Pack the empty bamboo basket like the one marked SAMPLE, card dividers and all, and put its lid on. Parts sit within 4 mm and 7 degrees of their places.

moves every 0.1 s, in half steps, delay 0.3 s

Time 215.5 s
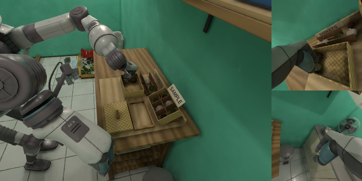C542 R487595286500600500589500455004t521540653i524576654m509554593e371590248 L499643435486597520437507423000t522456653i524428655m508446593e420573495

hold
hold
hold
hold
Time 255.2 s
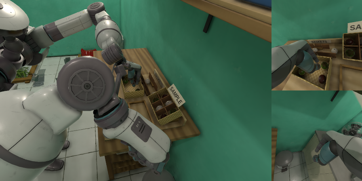C542 R517595287500600500589500455004t521540653i524576654m509554593e401590249 L511641420514598488436500423000t522456653i524428655m508446593e445571512

hold
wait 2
L502494501t499504500i499496500
L502488501501502498500t500507500i499493500
L506482500499510498500t500510500i499490500
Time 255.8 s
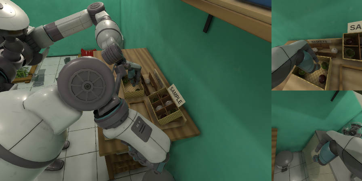C542 R517595287500600500589500455004t521540653i524576654m509554593e401590249 L511641420514598488436500423000t522456653i524428655m508446593e445571512

L513480497499520498500t500511500i499489500
L523484498497532495500t500511500i499489500
L530494496494546492500t500508500e479514546
L538502496492554492500i499496500e474520557
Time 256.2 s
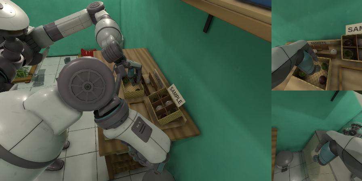C542 R517595287500600500589500455004t521540653i524576654m509554593e401590249 L513638419515598486430500428013t521465653i523419655m508446593e443571514

L543504495490560491500e472532563
L545504496490562493500e475544561
L545506496487562494500e480548550
L545508496487562496500e484550541
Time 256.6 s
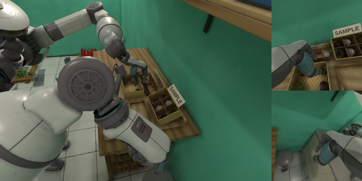C542 R517595287500600500589500455004t521540653i524576654m509554593e401590249 L521637418513596477409502459024t521473653i522411655m508446593e439575524

L545506494485562496500e489548530
L543504493484558498500
L543504495486554498500
L543502495488552499500
